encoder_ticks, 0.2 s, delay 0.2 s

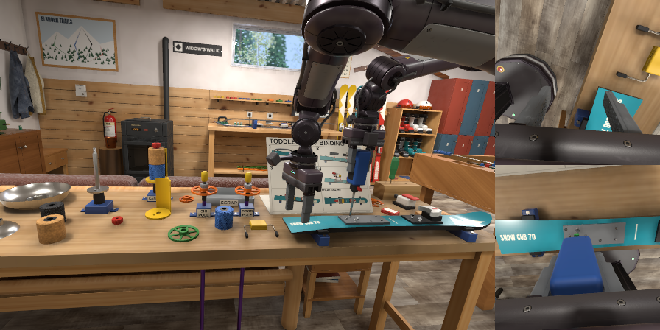R joints 113 -5 -114 78 -69 28 11, 477 77 216, -2 1 -100, -30 -95 0, 42. L joints 110 61 -126 105 -69 4 -145, 448 326 124, 0 0 -100, 99 -13 0, 68. Torso joints 783. Base. Camera -4 725 385, 85 -46 -24, -46 -89 6
3332,1991,756,2934,1261,2370,2171,42,3299,2740,612,3246,1257,2098,395,68,783,0,0,2048

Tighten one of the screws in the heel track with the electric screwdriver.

3329,1983,750,2928,1261,2369,2170,32,3300,2740,612,3244,1257,2099,394,68,782,0,0,2048
